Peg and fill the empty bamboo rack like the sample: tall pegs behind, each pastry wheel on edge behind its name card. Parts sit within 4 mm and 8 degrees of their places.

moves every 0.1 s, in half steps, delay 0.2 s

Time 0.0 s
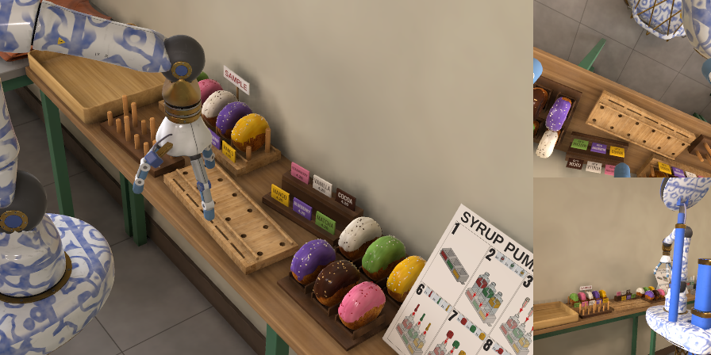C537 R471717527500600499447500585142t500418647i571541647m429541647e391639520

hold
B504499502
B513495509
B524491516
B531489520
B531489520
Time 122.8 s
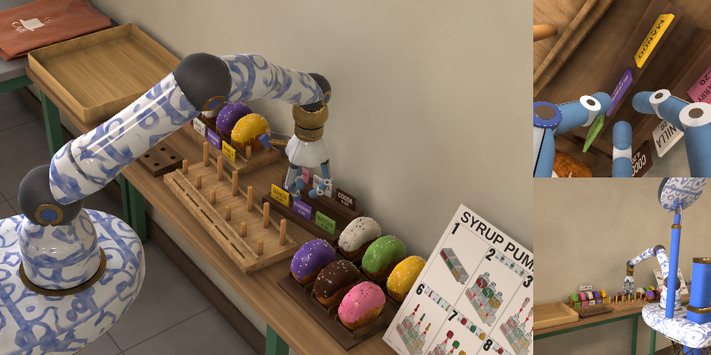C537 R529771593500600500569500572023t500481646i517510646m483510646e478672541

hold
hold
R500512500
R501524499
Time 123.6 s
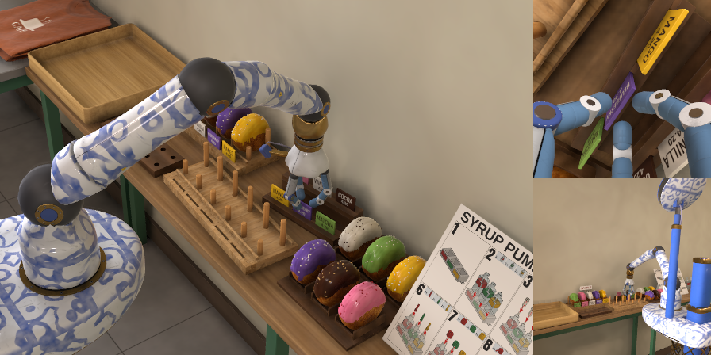C537 R529778592500600500569500572023t500481646i517510646m483510646e480674542

hold
hold
Rt500504500i496498500m503498500
hold
Rt500504500i496498500m503498500
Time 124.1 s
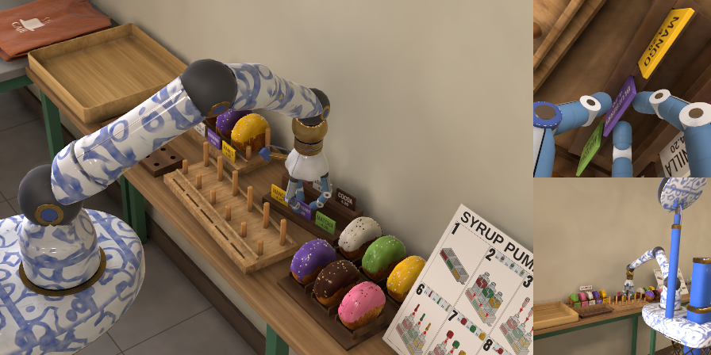C537 R529778592500600500569500572022t500481646i516509646m484510646e480675542

Rt500504500i496498500m504498500
Rt500504500i496498500m504498500
Rt500504500i496498500m504498500
Rt500504500i496498500m504498500
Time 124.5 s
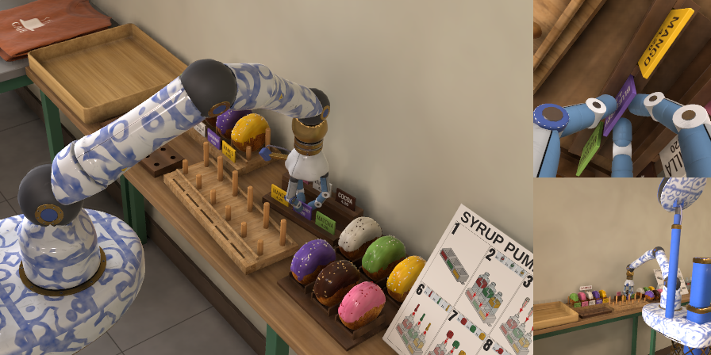C537 R529778592500600500569500572011t500487646i512507647m488507646e480675542

Rt500499500i496497500m504497500
Rt500499500i500499500m504497500
Rm504497500
Rm505497500
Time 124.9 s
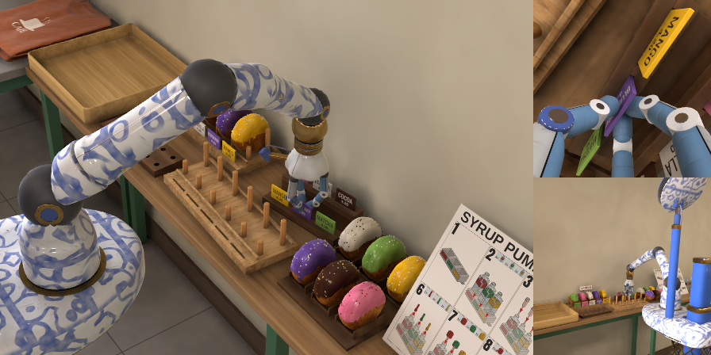C537 R529778592500600500569500572006t500487647i508505647m492505647e480675542

Rt500504499i495497498m503498498
Rt500507497i491495496m506496495
hold
R500492500i492495496m506495496
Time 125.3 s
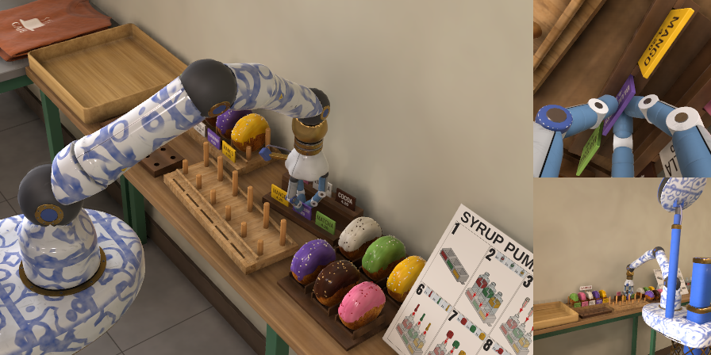C537 R529778592500600500569500572003t500488647i507505646m494504647e480675542

R500476500
R499458499t500506497
R496444499
R482430493499502499500
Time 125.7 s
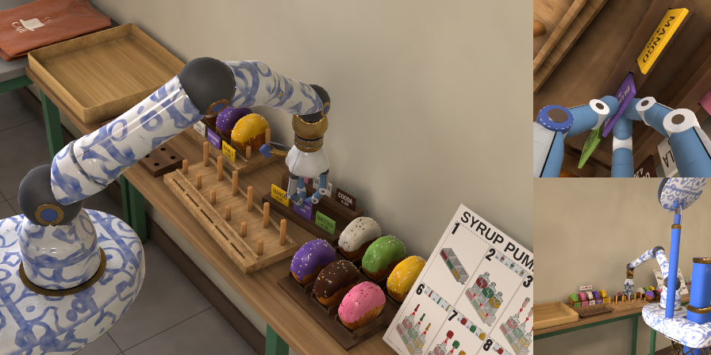C537 R529774592500600500569500572002t500488647i506504646m494504646e479673541

R460418484497506500500
R436422474496510499500
R416438466496512499500e425428471
R402462460496514499500e418434473
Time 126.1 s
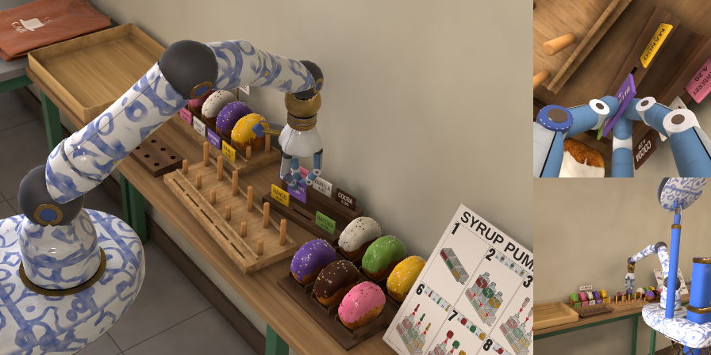C537 R521758589501600499572500569002t500488647i506504646m494504646e468661538

R396484458496516499500e413442480
R396510458494514497500e421452490
R400532459494514497500
R415552464496514499500
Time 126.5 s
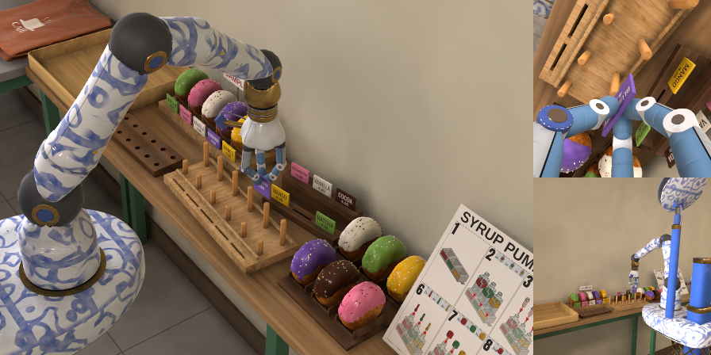C537 R500754581504600496579499562002t500488647i506504646m494504646e451648534

R435568473497512500500
R457568484497508500500
R479554493
R493532499499502501500
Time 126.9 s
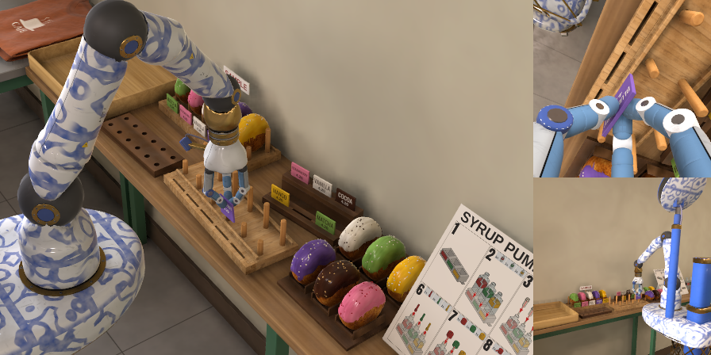C537 R486767575505600493584499555002t500488647i506504646m494504646e447646536

R499514499
hold
hold
R500500500
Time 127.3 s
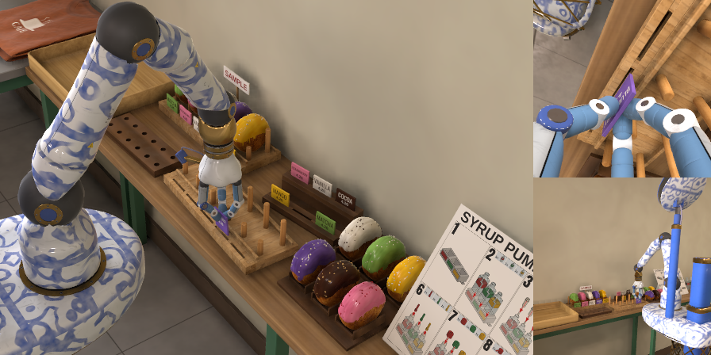C537 R485771575505600492584500554002t500488647i506504646m494504646e450648537

R501504499503498503500
R503508500504498507500
R503510500503498506500
R501512499
R499508501
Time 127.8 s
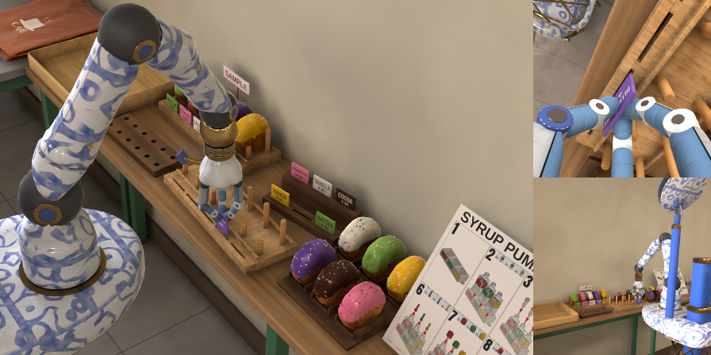C537 R485772575502600494584502555002t500488647i506504646m494504646e452649536

R496504504
R497504506
R499506501
R501508499504500501500
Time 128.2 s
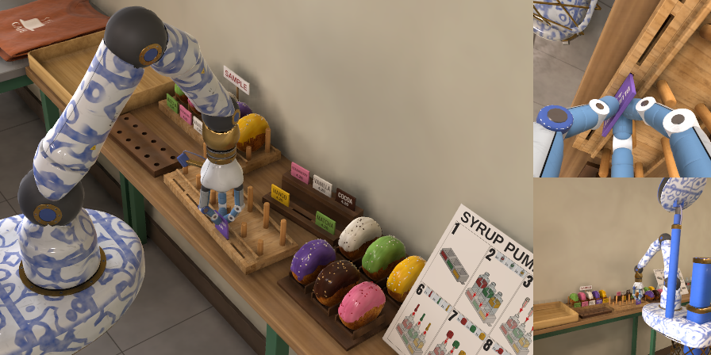C537 R485774575502600494583502555002t500488647i506504646m494504646e453649537

R501508496509500503500
R501508493513500501500
R501508493516500501500
R501506493513500501500
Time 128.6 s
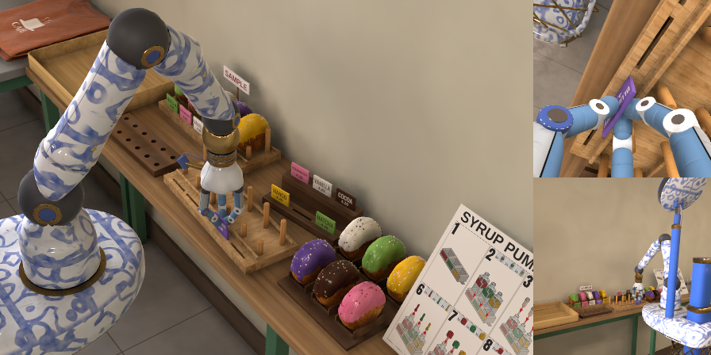C537 R485776575500600498583501555002t500488647i506504646m494504646e454650535

hold
hold
hold
hold
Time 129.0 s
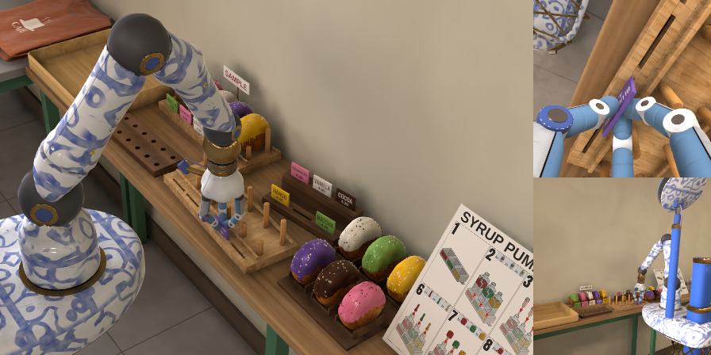C537 R485777574500600505583497555002t500488647i506504646m494504646e454650532

Rt500503499i497498498m503498498
Rt500501500i499500500m500499500
Rt500499500i501500500m499500500
Rt500498500i502501500m498501500
Rt500498500
Rt500497500i503501500m497501500
Rt500493500i509505500m491505500
Rt500495499i508504500
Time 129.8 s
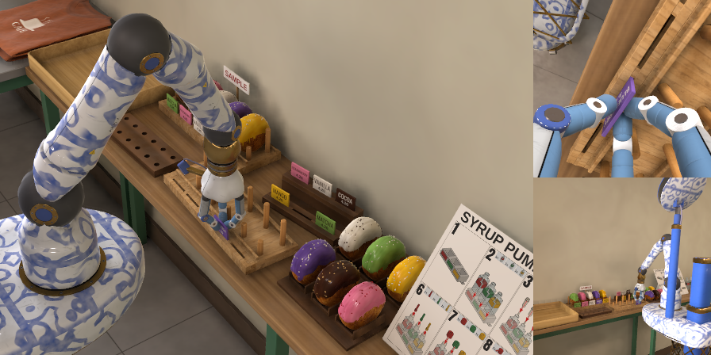C537 R485777574500600505583497555008t500485647i508506646m491505647e454650532

hold
Ri503501500
R500492500
R500478500
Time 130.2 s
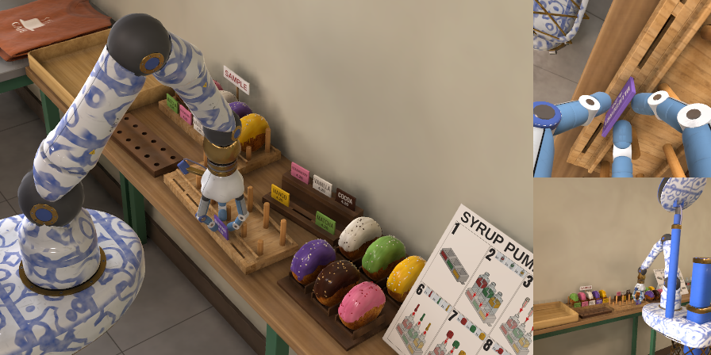C537 R485777574500600505583497555022t500480646i516510646m483510647e454650532

R503454500500498500500
R507430501499494499500
R527426504499492499500
R557440508499492501500
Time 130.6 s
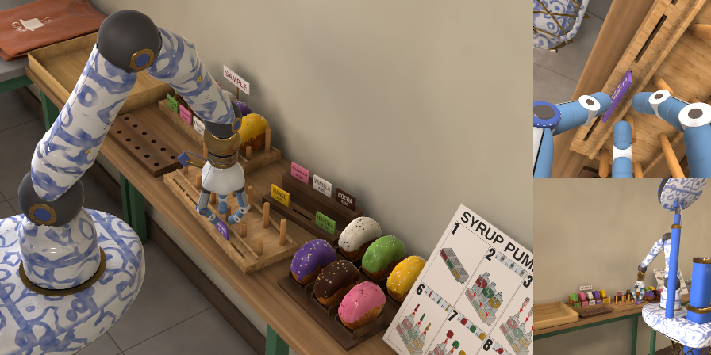C537 R486768574501600505582497557023t500480646i517510646m483510647e448646530

R584462512499492501500e542522488
R596484513497492500500e566536492
R601496514497492500500
R603500514497490500500
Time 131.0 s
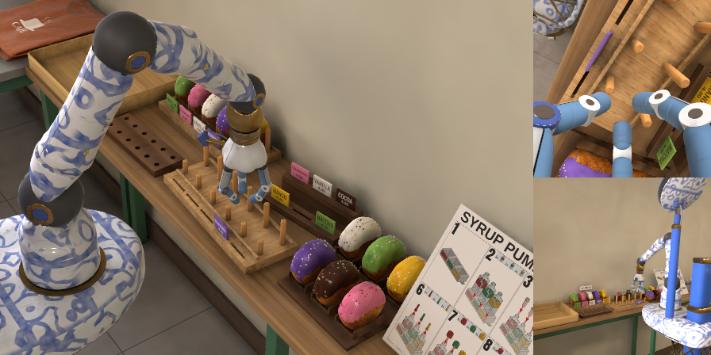C537 R501759576500600504579498562023t500480646i517510646m483510647e454650528

R603500514499490499500
R601502514497490497500
R599506513497490497500
R598514514497490497500
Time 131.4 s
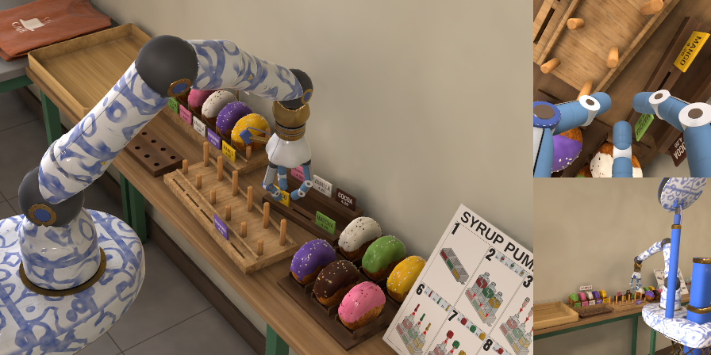C537 R523759579499600502574500567023t500480646i517510646m483510647e469660530

R582532510500492497500
R555554509500492497500
R531560505
R513548504
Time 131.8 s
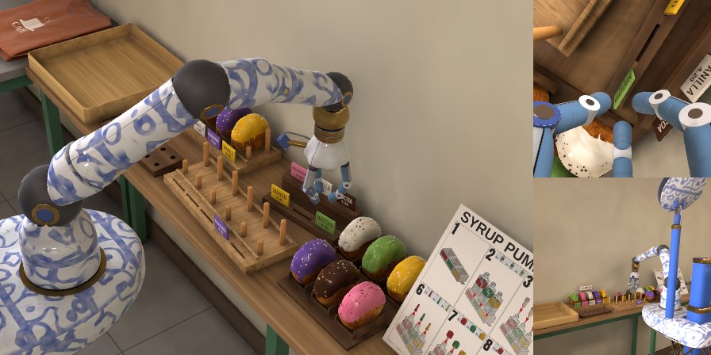C537 R540765581499600501570500571023t500480646i517510646m483510647e480673534

R503528500
hold
R500502500499500499500
hold
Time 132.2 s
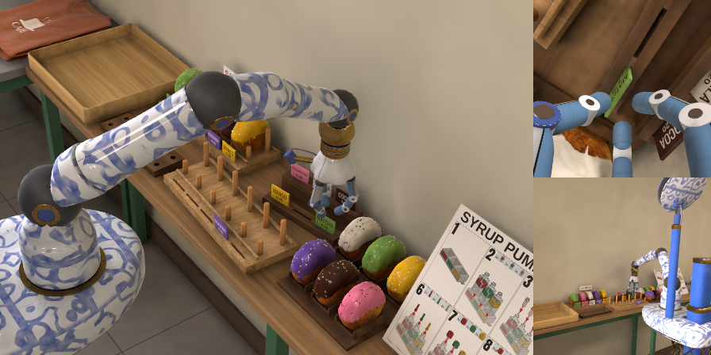C537 R541772581500600501569500572023t500480646i517510646m483510647e482677535

hold
R497512500
R496524499e508512494
R497530500
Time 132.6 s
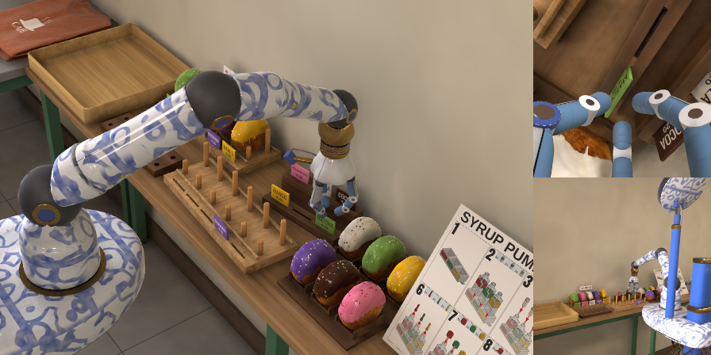C537 R541773581500600500569500572023t500480646i517510646m483510647e483677536

R500526500
R500516500
hold
hold
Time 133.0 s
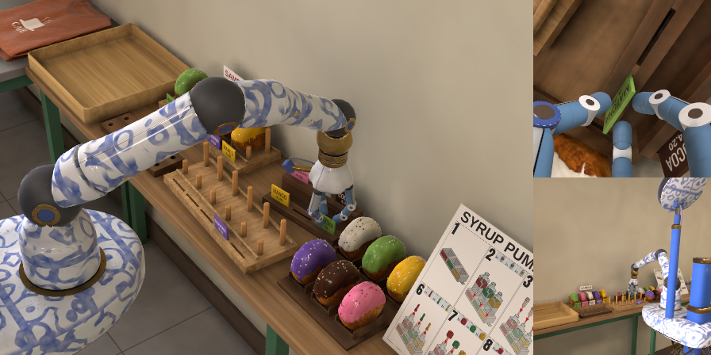C537 R541778581500600500569500572023t500480646i517510646m483510647e484680535

hold
Rt500504500i496498500m504497500
hold
Rt500504500i496498500m505497500
Rt500504501i496497500m505497500
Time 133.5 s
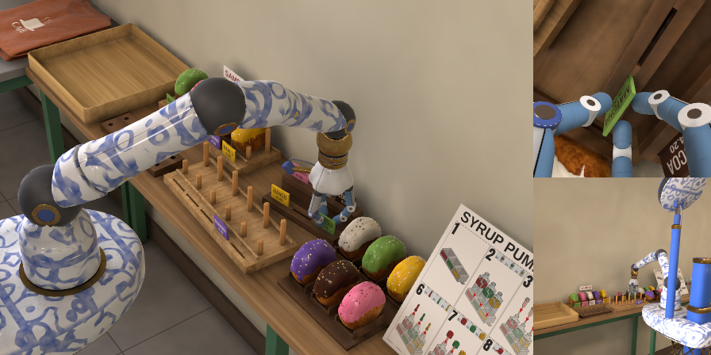C537 R541778581500600500569500572018t500483646i514508647m485508647e484680535

Rt500504501i496497500m505497500
Rt500504500i496497500m505497500
Rt500506500i495498500m505497500
Rt500501500i495497500m501499500
